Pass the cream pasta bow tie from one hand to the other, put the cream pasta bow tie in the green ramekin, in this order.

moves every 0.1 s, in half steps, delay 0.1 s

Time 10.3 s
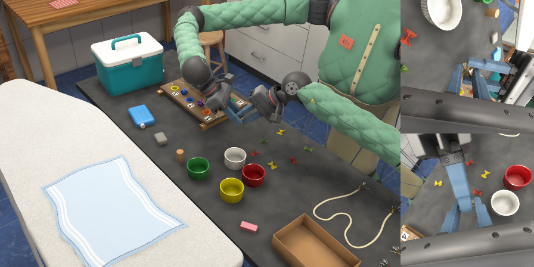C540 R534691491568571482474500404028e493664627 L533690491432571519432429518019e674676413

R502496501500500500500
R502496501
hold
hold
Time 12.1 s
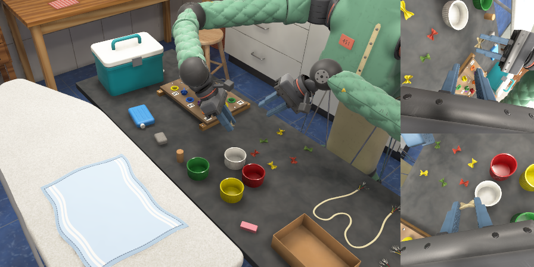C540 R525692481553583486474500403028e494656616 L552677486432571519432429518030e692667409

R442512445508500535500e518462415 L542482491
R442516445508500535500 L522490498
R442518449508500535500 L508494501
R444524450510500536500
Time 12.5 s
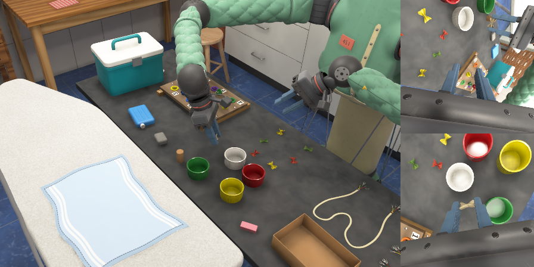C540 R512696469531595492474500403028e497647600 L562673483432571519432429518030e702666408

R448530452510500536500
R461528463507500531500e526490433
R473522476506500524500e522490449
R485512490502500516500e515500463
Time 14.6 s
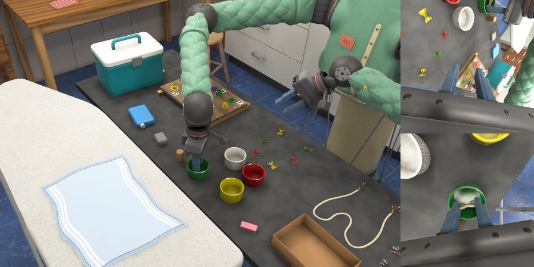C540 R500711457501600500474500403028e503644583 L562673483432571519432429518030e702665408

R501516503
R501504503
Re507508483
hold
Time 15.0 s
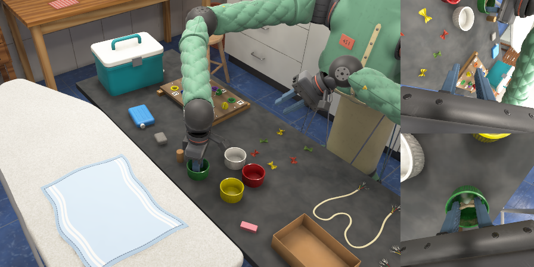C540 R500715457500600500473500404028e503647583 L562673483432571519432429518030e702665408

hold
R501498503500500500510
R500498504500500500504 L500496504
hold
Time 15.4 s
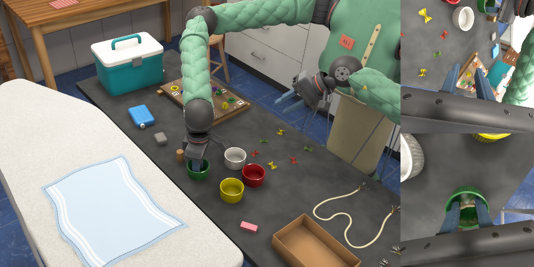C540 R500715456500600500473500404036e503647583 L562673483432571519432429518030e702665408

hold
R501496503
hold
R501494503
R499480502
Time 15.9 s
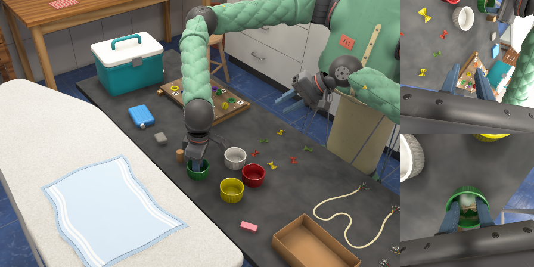C540 R500715457500600500473500404032e503647583 L562673484432571519432429518030e702665408

R499460502
R501432503e507474488
R501412503e508464490
R501402503e510462487
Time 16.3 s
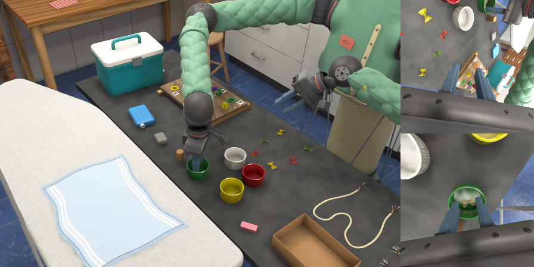C540 R500707457500600500473500404032e503642584 L562673483432571519432429518030e702665408

R501410503e510468485
R499428502
R499458502
R499478502
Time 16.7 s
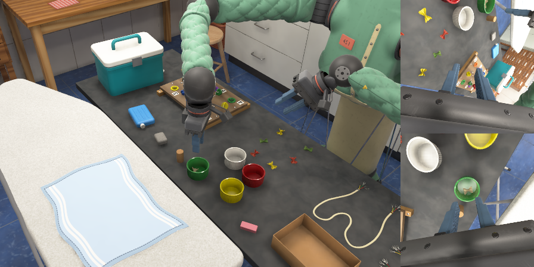C540 R500689457500600500473500404032e504633584 L562673484432571519432429518030e702665408

hold
R500496504
hold
hold
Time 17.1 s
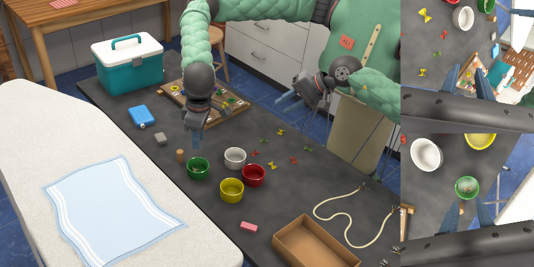C540 R500686457500600500473500404032e504632584 L562673483432571519432429518030e702665408

R501498503
hold
hold
R501498503
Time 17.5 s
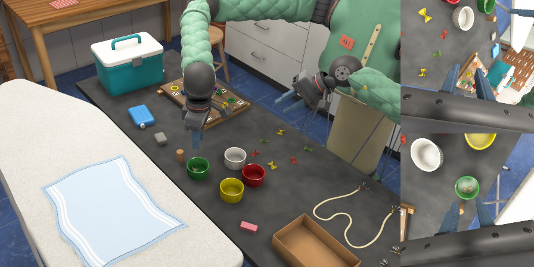C540 R500687457500600500473500404032e504632584 L562673483432571519432429518030e702665408

hold
hold
hold
hold
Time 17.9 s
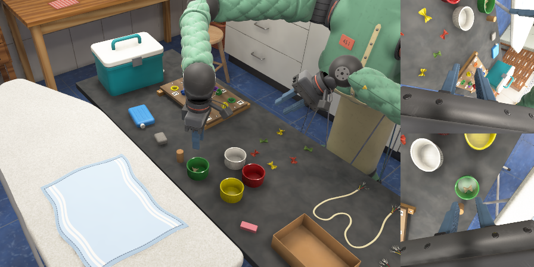C540 R500687457500600500473500404032e504632584 L562673483432571519432429518030e702665408

done
